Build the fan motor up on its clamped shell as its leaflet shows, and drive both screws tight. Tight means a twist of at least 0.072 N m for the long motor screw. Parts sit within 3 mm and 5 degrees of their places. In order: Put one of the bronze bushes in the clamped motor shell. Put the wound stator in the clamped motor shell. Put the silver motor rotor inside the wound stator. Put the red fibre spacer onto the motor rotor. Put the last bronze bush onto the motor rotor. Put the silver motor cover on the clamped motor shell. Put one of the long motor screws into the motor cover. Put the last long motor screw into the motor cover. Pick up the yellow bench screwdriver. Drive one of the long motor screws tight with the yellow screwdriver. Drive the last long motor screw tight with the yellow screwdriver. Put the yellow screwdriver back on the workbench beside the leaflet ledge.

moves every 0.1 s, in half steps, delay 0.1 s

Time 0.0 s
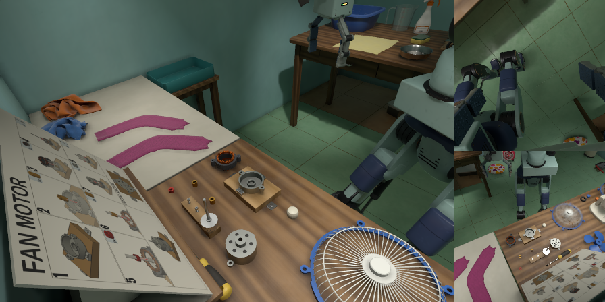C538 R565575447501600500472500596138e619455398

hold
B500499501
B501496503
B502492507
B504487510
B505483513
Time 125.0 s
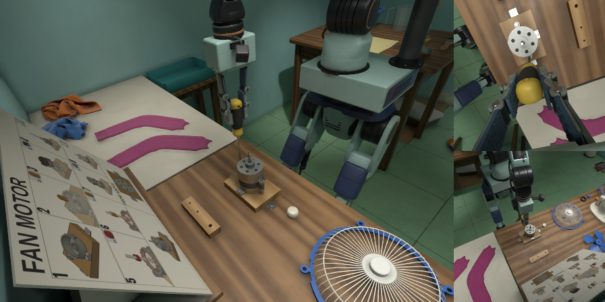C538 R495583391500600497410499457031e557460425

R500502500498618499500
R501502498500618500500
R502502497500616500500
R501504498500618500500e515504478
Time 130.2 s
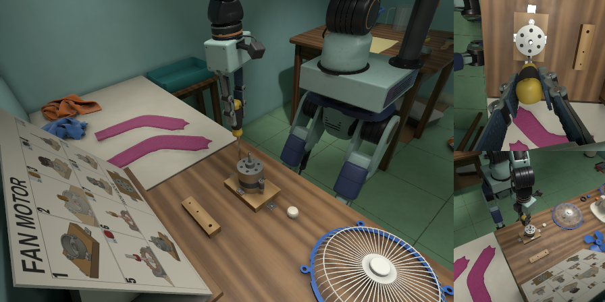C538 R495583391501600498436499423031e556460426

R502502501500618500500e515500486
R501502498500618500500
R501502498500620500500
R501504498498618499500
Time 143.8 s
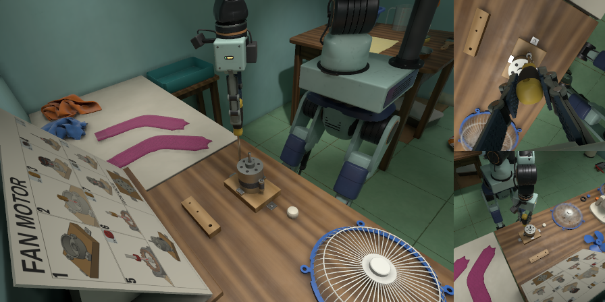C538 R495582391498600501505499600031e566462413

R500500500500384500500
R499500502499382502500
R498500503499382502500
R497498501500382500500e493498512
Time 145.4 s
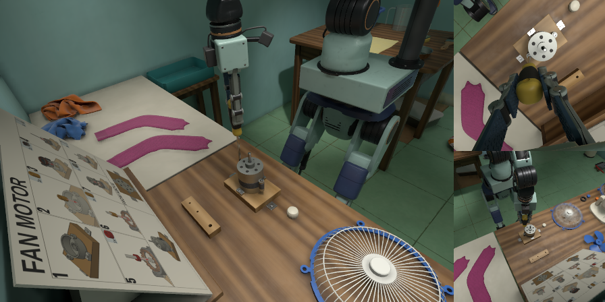C538 R494582390502600500530499405031e555460426

R500510500498546499500
R501504503500594500500
R502504501500614500500
R502504501500620500500
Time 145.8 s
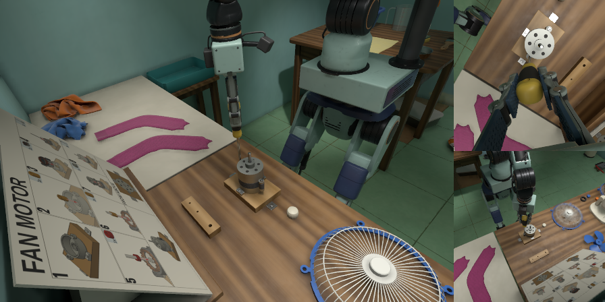C538 R494584391502600499488499401031e555460425

R501504503500620500500
R501504503498618499500e514500487
R502504501498620499500
R503504499501620498500
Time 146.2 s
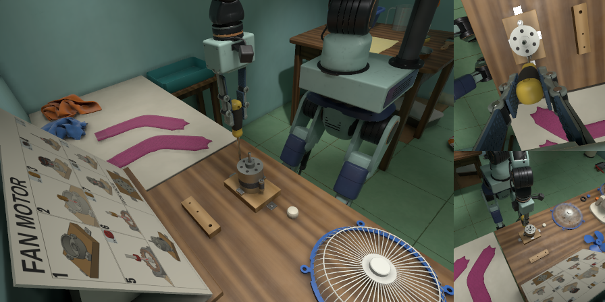C538 R495584391500600497415499447031e558460423

R503504499501622498500
R502504501498620499500
R503504499500620500500
R501504498500622500500e515506474
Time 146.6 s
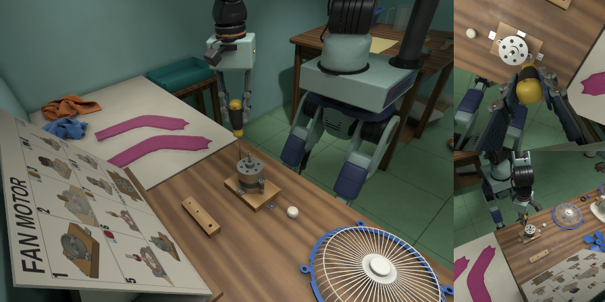C538 R495584391499600498405499533031e560460421

R501504498500620500500
R501504498500622500500
R501504498500620500500
R499504497500620500500e515512460
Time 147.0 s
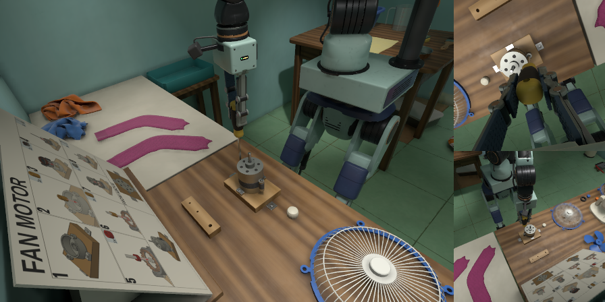C538 R496583391498600500467499594031e564461416

R499504497500620500500
R499504497500620500500
R498504499500620500500e516522452
R498504499501622498500
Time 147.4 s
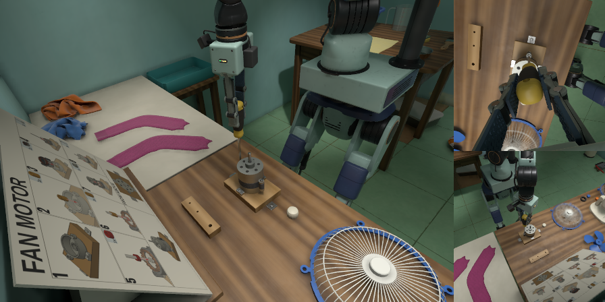C538 R495583391499600501552499585031e567464408

R498504496501620498500
R499504497503610499500
R499504497502572501500
hold
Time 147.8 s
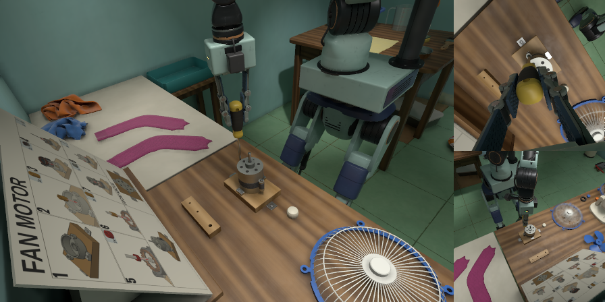C538 R495583390501600502598499519031e570469397

hold
hold
R500496500
R500490500500494500500e505498503
R501490503500452500500e499486522
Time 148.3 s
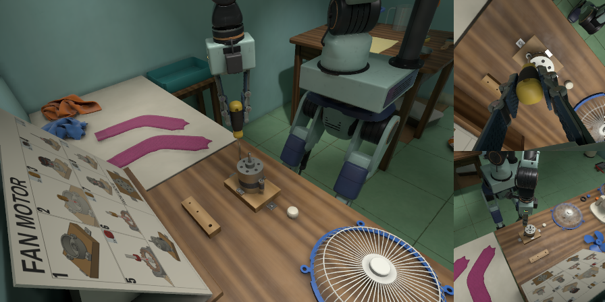C538 R495583390501600502599499515031e571470396

R503496502500406500500e490476542
R502498501499386502500
R502498501499384502500
R502500501500382500500
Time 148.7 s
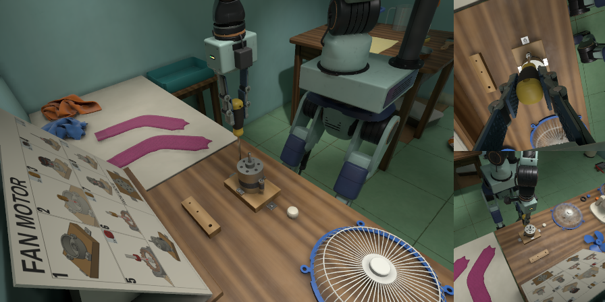C538 R495582390499600502575499567031e570466404

R501500503500382500500
R501498503500382500500
R501498503500384500500e489488531
R499500502499382502500
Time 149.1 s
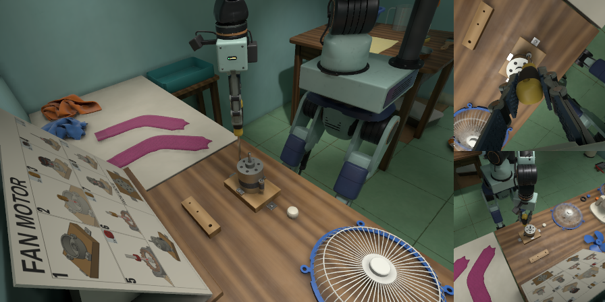C538 R496582391498600501494499600031e565462414

R499500502499384502500
R498498503500382500500
R497498501500382500500
R498500499500384500500
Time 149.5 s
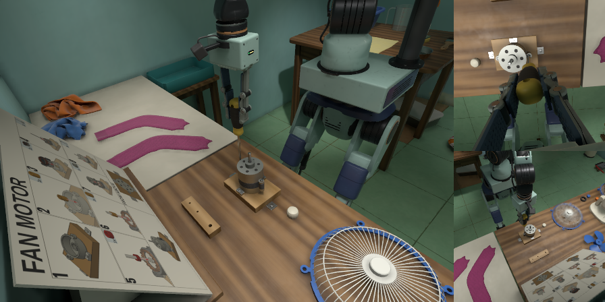C538 R495582391498600499418499558031e562460420

R499500502499380502500
R497500501499382502500
R498498499501382503500e493500505
R498498499501382503500
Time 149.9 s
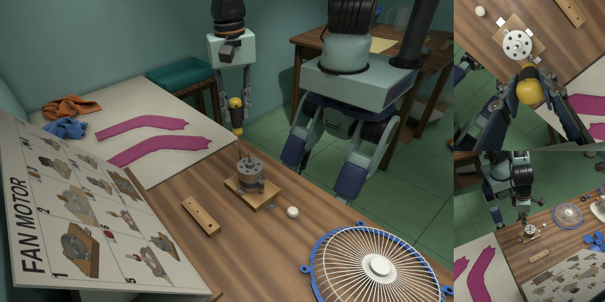C538 R495582391500600497404499473031e559460423

R499500497500382500500
R499500497500382500500
R499500497500382500500
R499498497499382502500
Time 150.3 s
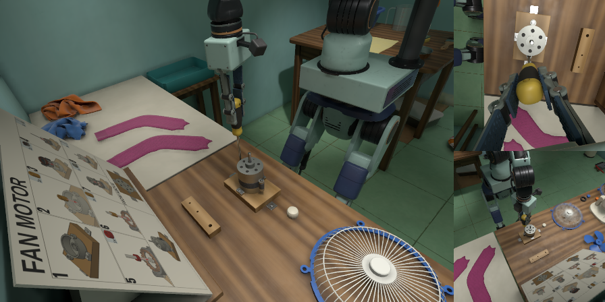C538 R495582391502600498461499408031e557460424

R498500499499392502500
R498508499499432502500
R500514500500484500500
R500510500500544500500
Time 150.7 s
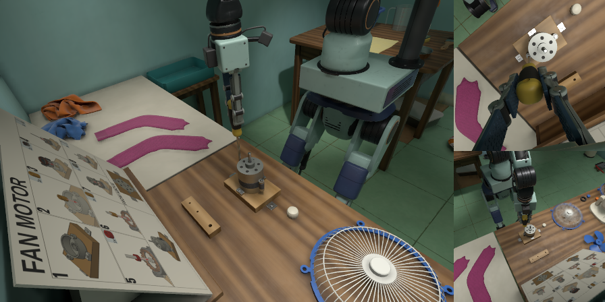C538 R494583390502600499533499405031e555460426

R500504500500590500500
R501504503498610499500
R501504503498614499500
R502504501500616500500e514500487
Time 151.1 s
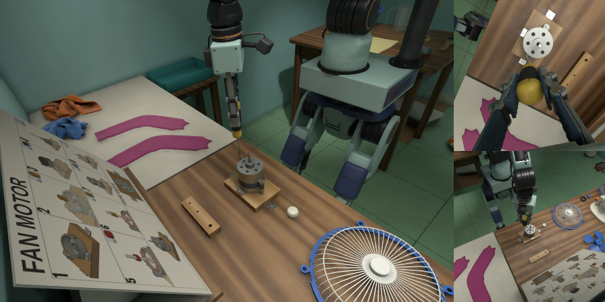C538 R494584391502600499479499402031e555460424

R502504501501614498500
R502504501500614500500
R502504501498616499500
R502504501498616499500
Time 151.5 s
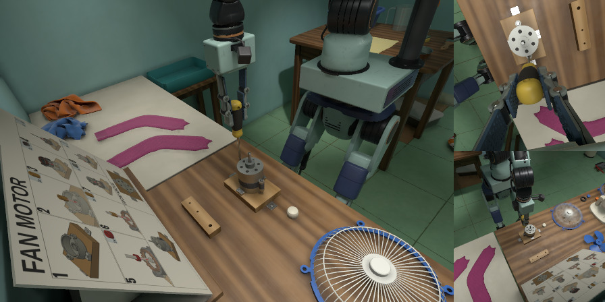C538 R495584391500600498412499452031e558460423

R501504498500614500500e514504480
R502504497500616500500
R502504497500616500500
R501504498498614499500
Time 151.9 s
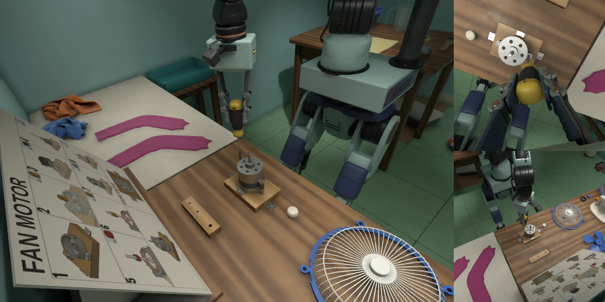C538 R495584391498600499407499536031e561461419

R501504498498614499500e514508471
R501504498500614500500
R502504497500614500500
R499504497500616500500
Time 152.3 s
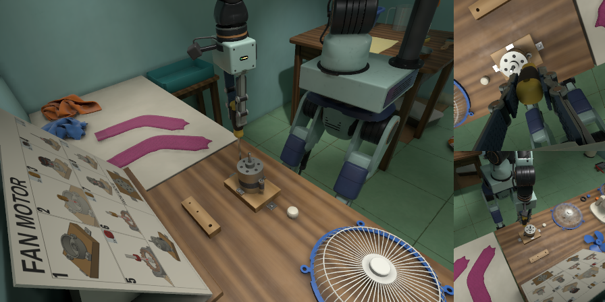C538 R496584391498600500465499594031e564462414

R499504497500610500500e514516460
R498504499500568500500
hold
hold
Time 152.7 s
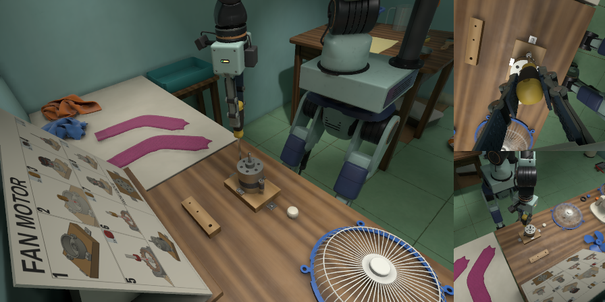C538 R495584391499600501536499593031e567464408

hold
R499504497502538501500
R499504497500574500500
R498504499500586500500
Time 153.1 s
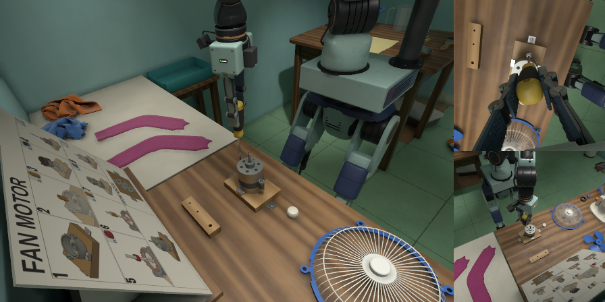C538 R495584391499600501547499588031e567465406

R498504499500582500500e513522457
R498504499502552501500
R499504497502518501500
hold
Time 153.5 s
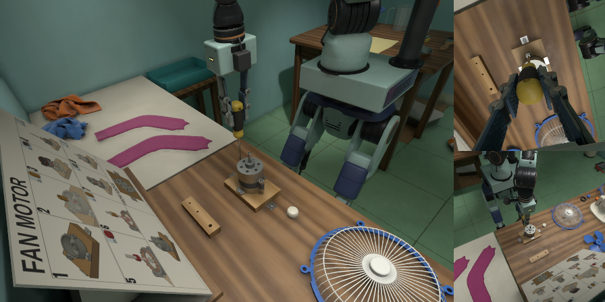C538 R495584390500600502586499552031e570468399

hold
R500504500500548500500
R498504499500586500500
R499504497502566501500
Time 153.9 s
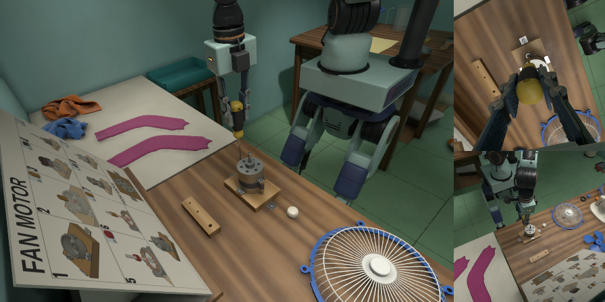C538 R495584391500600502592499539031e570469398

R499504497502526501500
hold
hold
R500492500498494499500
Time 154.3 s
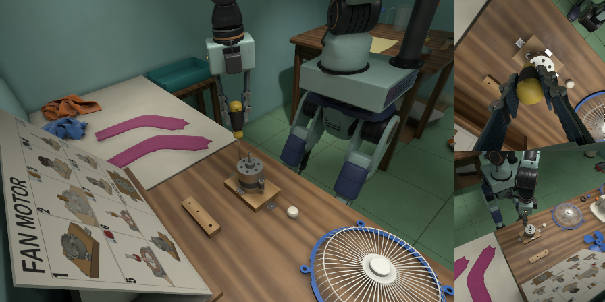C538 R495584390501600502599499512031e571471394

R500482500497480498500
R498474492493452496500
R492478482492426493500
R485496462493414489500
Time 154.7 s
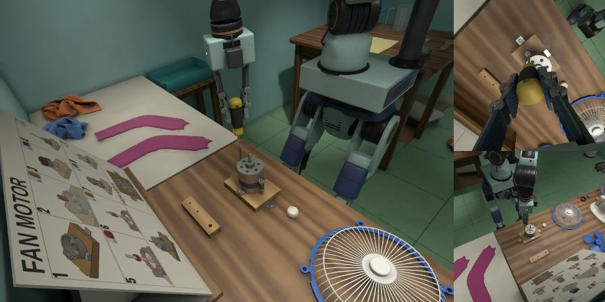C538 R494580390502600500595498530031e570469398

R480510445493410484500e444524482
R476516441494408485500
R476516441494408485500
R475516442494408485500
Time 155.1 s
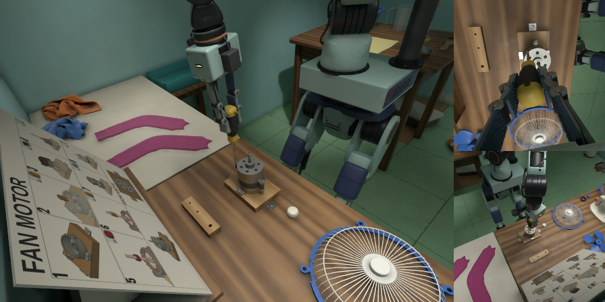C538 R490581380512599502556491583031e560473396

R473518446494408485500
R475516447495408488500
R474516444497408489500e461550467
R474516444505410491500
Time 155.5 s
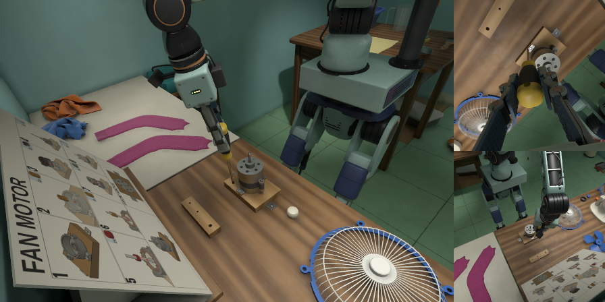C538 R485585367519597511487491599031e547482390

R474518444512410495500
R473518446513408498500
R475518447513408498500
R473516446513410498500
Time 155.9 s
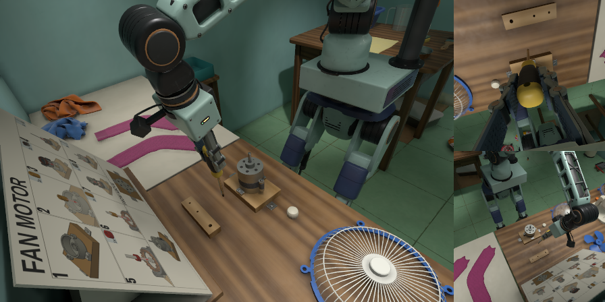C538 R479589355511595530427488567031e542495381

R474518444514410496500
R475522447514408496500
R477526455513408498500e529516477
R480536466510408503500e545490482
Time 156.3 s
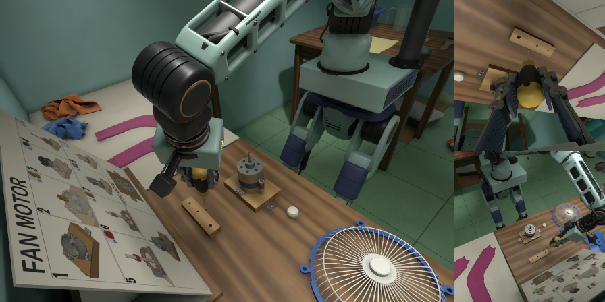C538 R474593343489591540401487503031e542505374

R484544475509410508500
R488544484508420509500
R493544492507434508500
R498538496502460504500
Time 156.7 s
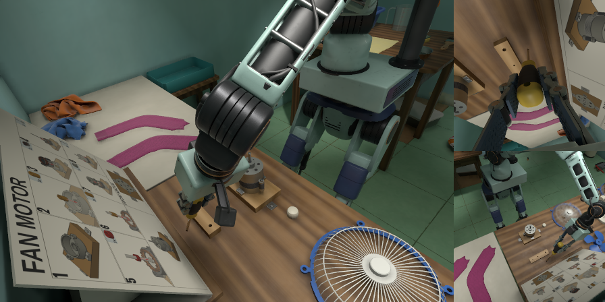C538 R470602337462587531421486440031e552502372

R498530499
R498520499
hold
hold
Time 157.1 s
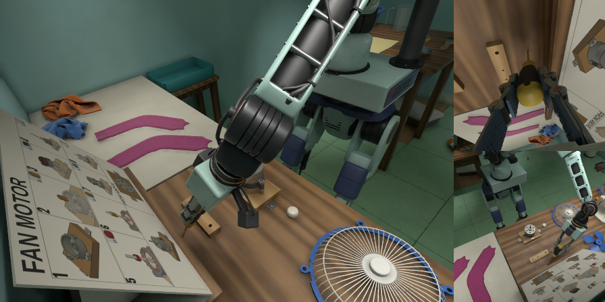C538 R470607336454585525433486427031e555501371

hold
R514526487491500488500
R529546468482498478500
R533564461476496473500
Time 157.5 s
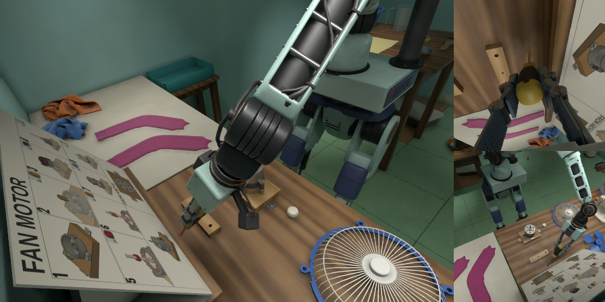C538 R471609334456587522434485427031e554501372

R532570460473496471500
R525574464471496470500
R518576469471498470500
R509570475475498472500
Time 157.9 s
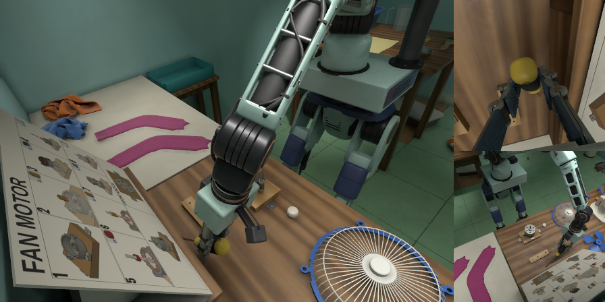C538 R478623326473596505434486426031e543503375

R501558482477498476500
R499544490484498484500
R499528497492500491515
R501514498498500496508
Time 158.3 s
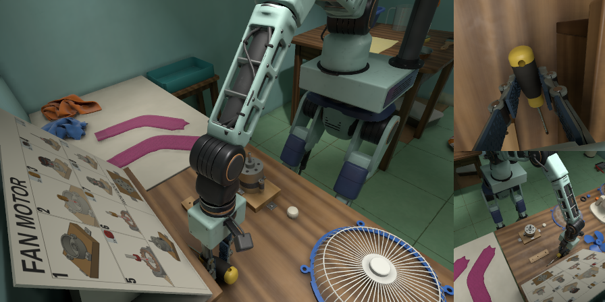C538 R479636322489599491434486427031e530509380

hold
hold
R500500500498502499500
hold
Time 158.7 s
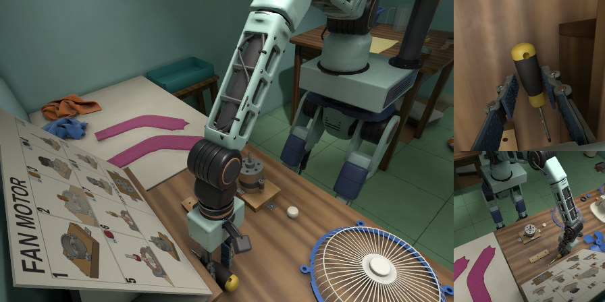C538 R479638321491599490434486426039e528511380

hold
hold
R502478504
R506454506
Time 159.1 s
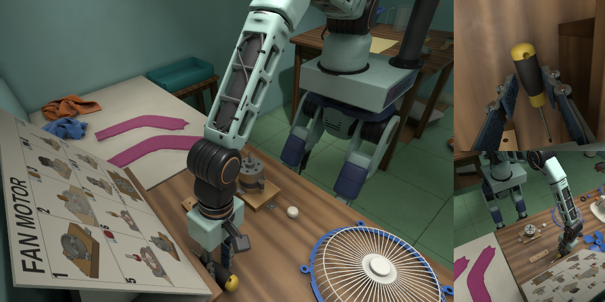C538 R479638321491599490433486427039e528511380

R508436507
R508428507
R508418509e526446519
R508412509
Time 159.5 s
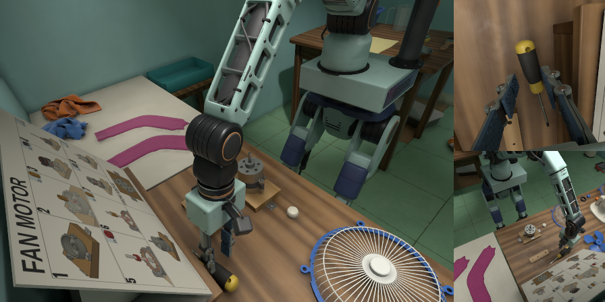C538 R480625323491599489433486427039e531501384

R507426508
R505446507
R502472504
hold
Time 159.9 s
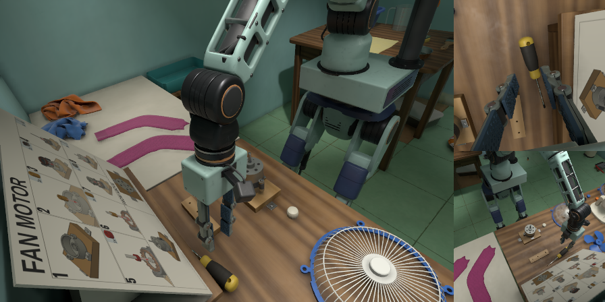C538 R482609325490599489433486427039e536491389

hold
hold
hold
hold
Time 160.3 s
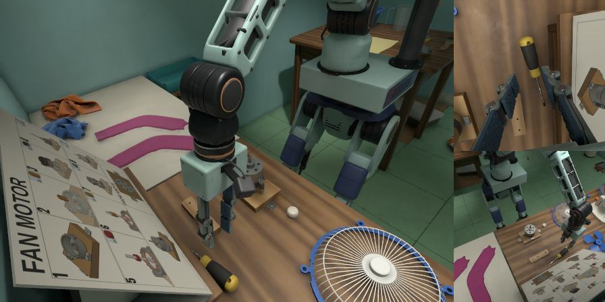C538 R482608325491599490433486427039e536490389

hold
hold
hold
hold
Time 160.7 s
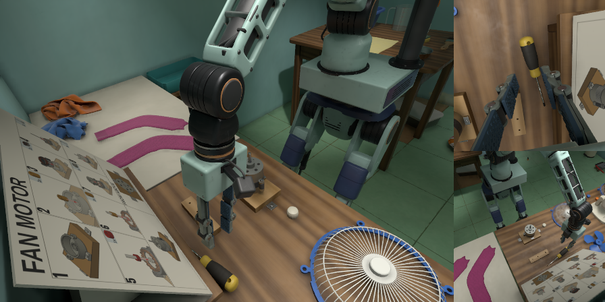C538 R482608325491599490433486427039e536490389

hold
hold
hold
hold
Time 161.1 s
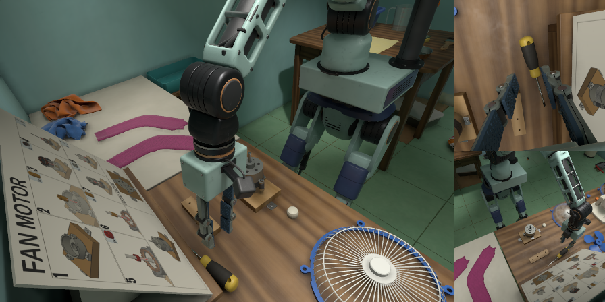C538 R482608325491599490433486427039e536490389

done
